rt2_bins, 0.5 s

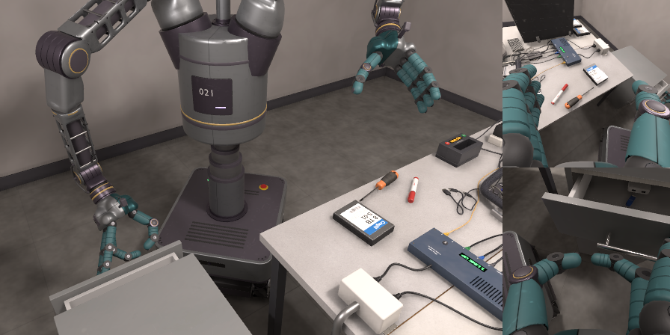R 552 -155 21, 37 67 -64, 87 -49 0, 19, tips 0 -25 208, 37 160 210, 0 22 211, -37 161 210. L 213 608 548, 87 9 -48, 19 -97 17, 202, tips 0 120 232, 37 -117 234, 0 -117 234, -37 -117 234. Camera 1416 382 1052, -81 -15 -57, -19 98 1

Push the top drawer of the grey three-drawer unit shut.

0 165 166 128 128 128 128 231 128 128 128 128 129 125 128 128 128 128 128 128 128 128 128 128 128 128 0 128 128 128 128 128 128 128 128 128 128 128 128
